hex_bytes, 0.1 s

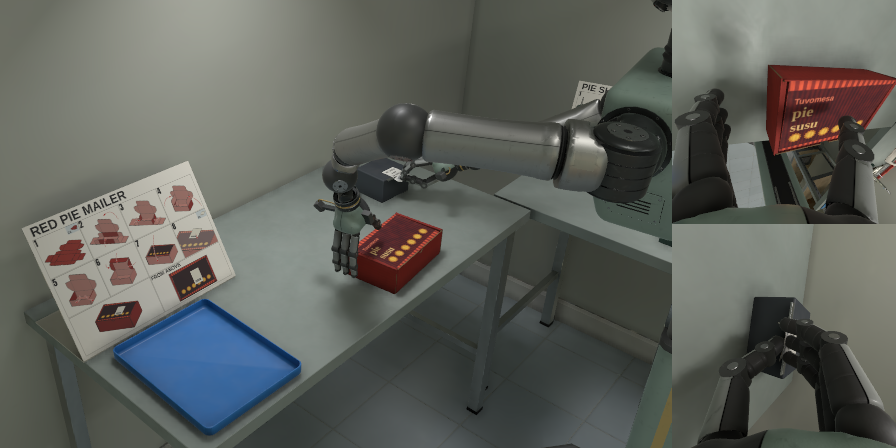R 229 969 1859, -87 43 23, -42 -90 11, 0, tips 0 -8 145, 23 5 146, 0 8 147, -23 4 146. L 84 950 1453, 25 94 24, 51 -34 79, 126, tips 0 76 145, 23 -74 147, 0 -74 147, -23 -74 147. Base. Camera 1051, 1 52 85, 100 -2 0

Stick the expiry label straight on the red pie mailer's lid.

800800800800800800FFF8008008008008008008007EC7F88007EC7FD800800800800800800000800800800800800800800800800800800800800800800
